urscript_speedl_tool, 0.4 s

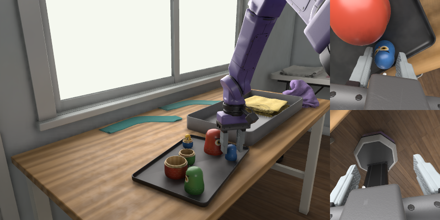R 560 127 790, 0 100 0, 94 0 34, 94. L 209 377 768, 0 100 0, 99 0 17, 42. Base. Camera 418, -1 30 95, 100 2 0

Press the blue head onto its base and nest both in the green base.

speedl(in_tool([0.000, 0.000, 0.000, 0.00, 0.00, 0.00]), a=5) # right
rq_move(0) # right
speedl(in_tool([-0.001, -0.001, -0.027, 0.00, 0.00, 0.00]), a=5) # left
rq_move(197) # left
set_base([0.000, 0.000, 0.000])
